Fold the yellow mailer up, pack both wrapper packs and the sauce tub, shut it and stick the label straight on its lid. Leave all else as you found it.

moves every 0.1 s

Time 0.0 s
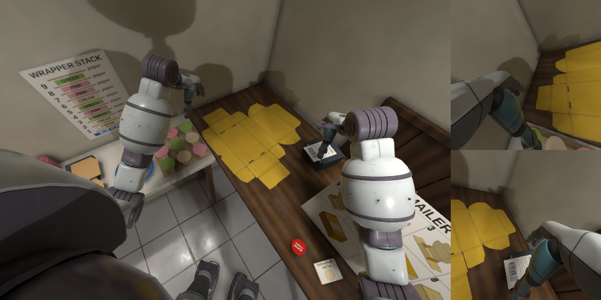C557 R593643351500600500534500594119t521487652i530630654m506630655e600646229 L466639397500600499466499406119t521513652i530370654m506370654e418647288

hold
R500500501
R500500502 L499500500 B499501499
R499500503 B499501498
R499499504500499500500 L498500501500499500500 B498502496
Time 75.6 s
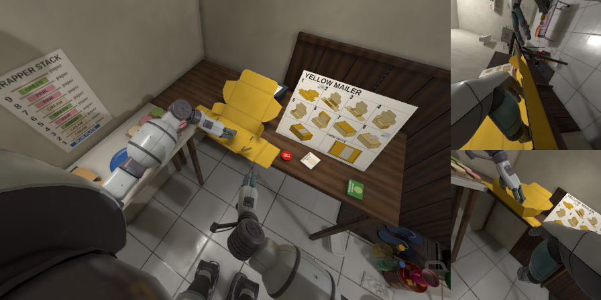C557 R519686307506597525526474593117t522530654i535654642m506681633e601647197 L498678391540576551416508554074t516489653i527394655m506395654e402643285

Ri501507495m500505497 Lm500499500
Ri501507495m500505497 Li502501500
Ri501507494m500505495 Lt505500501
Ri501507494
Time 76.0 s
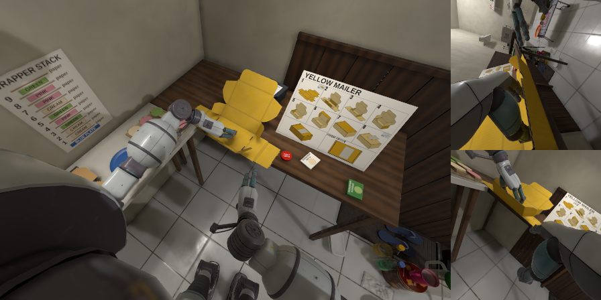C557 R519687307506597525526474593119t522530654i536661636m506688628e601647196 L498678391540576551416507554074t516489653i528394654m506395654e402643285

R500506505i501507494
R499523515m500501499
R499536526i500506494
R503533532i500506494e493505520
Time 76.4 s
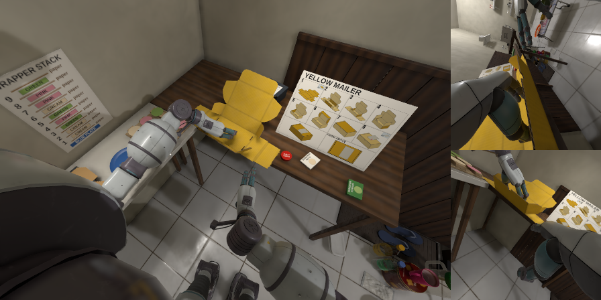C557 R519694312507597525525474593119t522530654i537668630m506690626e598649199 L498678391540576551416507554074t516489653i527394654m506395654e402643285

R509520533i500506494e500501522
R513507530500500500500i501506494e504498519
R514498524i501506493e505497514
R510491514i501506493e506497509
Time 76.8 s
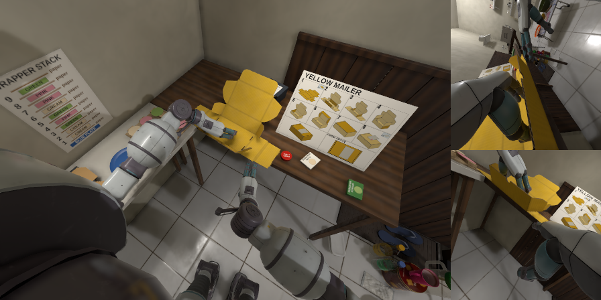C557 R523699323507597525525474593119t522530654i537674624m507689626e599649206 L498678391540576551416507554074t516489653i527394654m506395654e402643285

R507484507i501505493
R508476501i501504495m499501499
R510471500i500503496m499502497
R507468502i500505493e509495505
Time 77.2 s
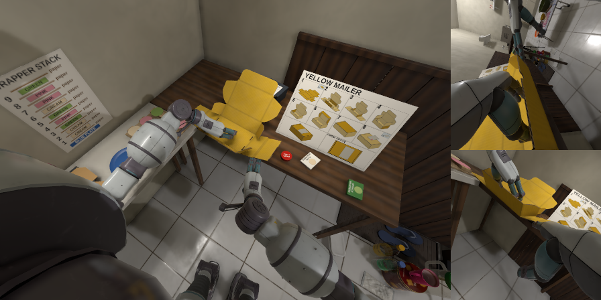C557 R526690323507597525525474593119t522530654i538677621m506690626e603647207 L498678391540576551416507554074t516489653i527394654m506395654e402643285

R501466507i499505493m500500499e504498512
R494466512i499505493m500500501e497501518
R489468515i500505493 Lt506499500
R483474518i502505493m500499501 Lt506498500i502502500
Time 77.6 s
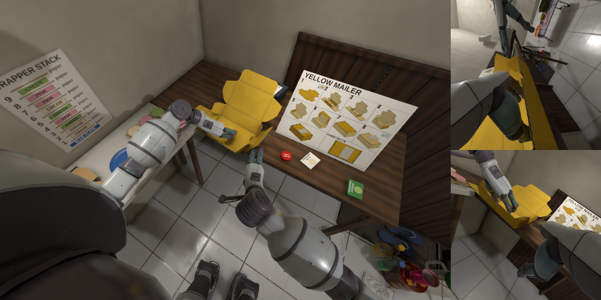C557 R525677327507597525526474593119t521529654i536679618m506691625e602647213 L498678391540576551416507554074t516489653i527394654m506395654e402643285

R478480519i504505493 Lt506499500
R476488519i506505493e478508526 L501510501i503501501
R477492518i507504493e479506524 Lt506499501
R478496518i507504493e479505522
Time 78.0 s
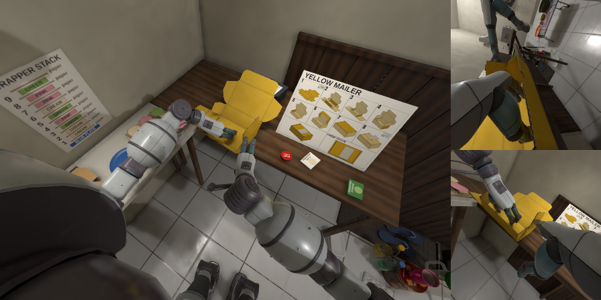C557 R516670334507597525526474593119t522530654i540683612m506689626e593650223 L498678391540576551416508554075t516489652i527394654m506395654e402643285

R481498516i504504493e481504518
R488500510i501504494 Li502501500
R496501505i497500500
Ri493496506
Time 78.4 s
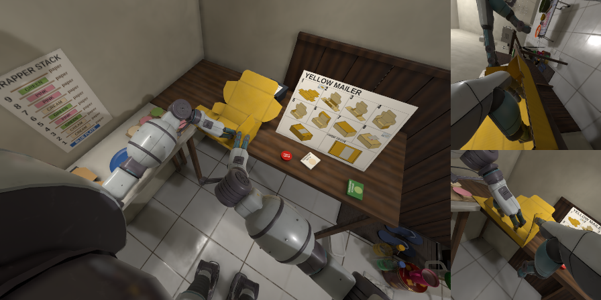C557 R511669338507597525526474593119t522530654i541687606m506689626e588651227 L498678391540576551416508554074t516489653i528394654m506395654e402643285

R505502497i492489515
R517506484i493488515
R527510471i498487515e530493468
R528514462i505486513e532491461
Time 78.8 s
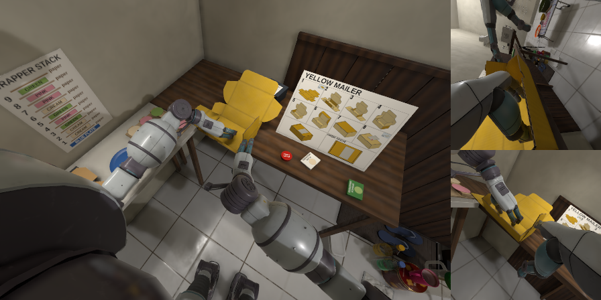C557 R517671332507596526526473593119t522530654i531674623m506689625e594650220 L498678391540576551416508554074t516489653i527393654m506395654e402643285

R519518458i511492508e525492459
R504521457i512501499e513495460
R495519461i503509491e504498467
R494512477i497509490
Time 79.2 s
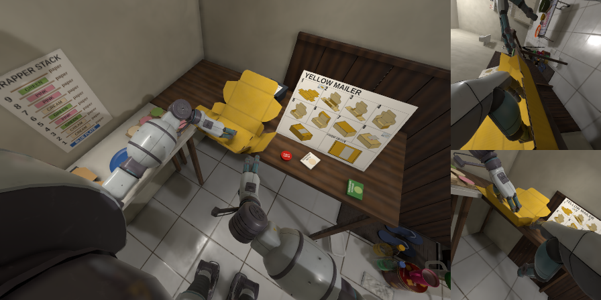C557 R520678315507596526526474593119t522531654i543670626m506689626e601648205 L498678391540576551416508554075t516489653i527394654m506395654e402643285

Ri495507493
hold
hold
Rt501502500i499497503m500497504
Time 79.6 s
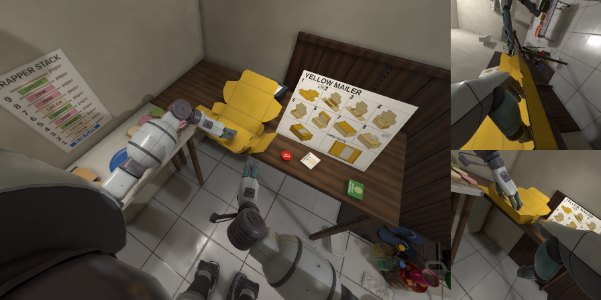C557 R519679312507596525525474593119t522530654i538677619m506689626e601648203 L498678391540576551416507554074t516489653i527394654m506395654e402643285

Rt499485500i497493509m500484515
Rt498480500i495495507
Rt498479500i495485513m499483514
Rt500482500i497485513m499482512
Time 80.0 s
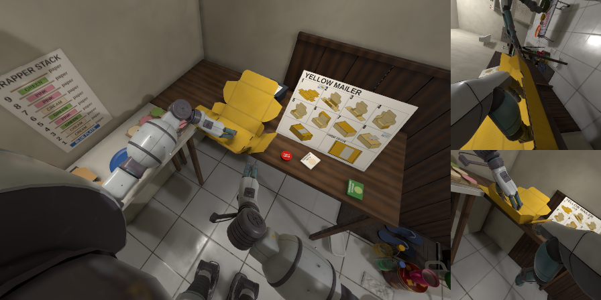C557 R520679312507597525526474593119t520512654i533669630m506673641e601648203 L498678391540576551416507554074t516489653i527394654m506395654e402643285

Ri499484512m498481511
Rt502496500i499483511m497481510
Rt504503499i499483509m499480508
Rt503500499i499482508m502480507
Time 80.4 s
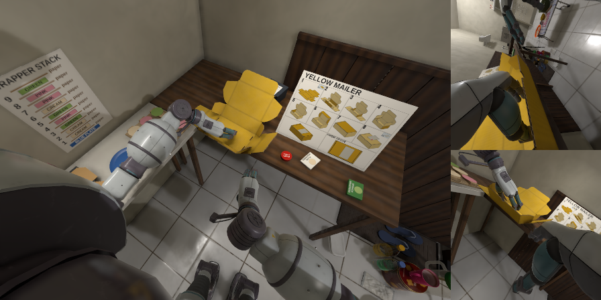C557 R520679312507597525526474593119t522503654i531641649m503648655e601648203 L498678391540576551416507554074t516489653i527394654m506395654e402643285

Rt498494499i499488505m503480506
Rt496493499i500497501m502480504
Rt497497499m501479503
Rt499502500i500502499m500479501
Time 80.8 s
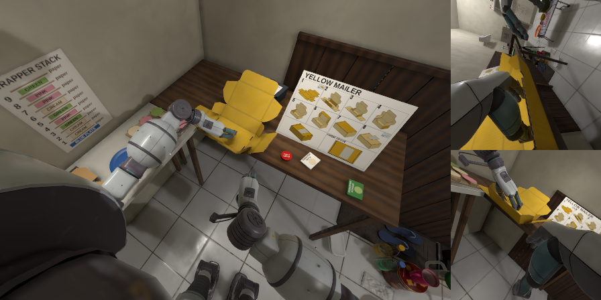C557 R520679312507597525525474593105t520498653i531627654m506621661e601648203 L498678391540576551416507554074t516489653i527394654m506395654e402643285

R508492505500501504500t500507500i500503499m500479500 L501499501t506490500i502507500m500505500
R521476513501502509500t501509501m500480499 L501479501t507477498i502515499m500510499
R533463521502503515500t501508500m500480497e532481501 L500461504497501502500t507465495i502524498m500514498
R538460525502503518500i500502499m501480496e539476502 L498453508493502505500t504465492i500524496m501516497
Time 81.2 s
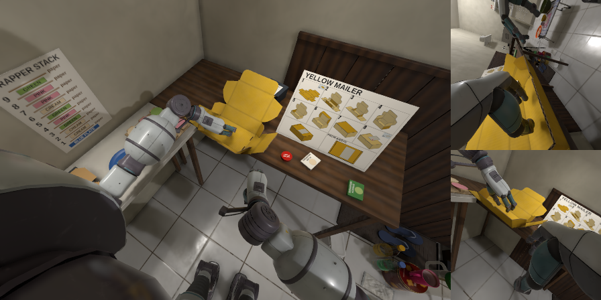C557 R526670316497596526530476592084t521507653i531628654m506595660e607644202 L498670390539577550416507554041t522468651i529409653m506404653e400641287

R539467526501502519500m501481495e540473501 L496463510488503508500t503473493i500521496m501515498
R491510494500499495500m501481493e490506499 L501511498502499498500t498517504i500493502m500497502
R475521484500499488500i500505498m500482492 L502524495t497525507i501487504m499495503
Rm500483491 Lt498516505i500492503m500498502
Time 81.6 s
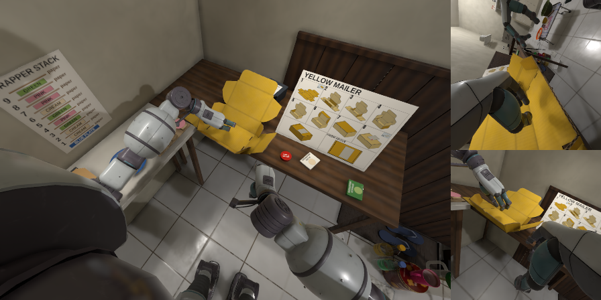C557 R526670316493596526531478592067t521509653i530625655m507570652e608643201 L497671389538580547417508554032t522464651i530414654m506410654e399641287

Rm500484490 Lt501487497i500511498m500508499
Rm500485489 Lt503469490i500521494m500513497
R502507499498500500500m500486488 L503509499t500509502i500494501m500498501
R500505498498499499500m500487487 L501505499501501500500
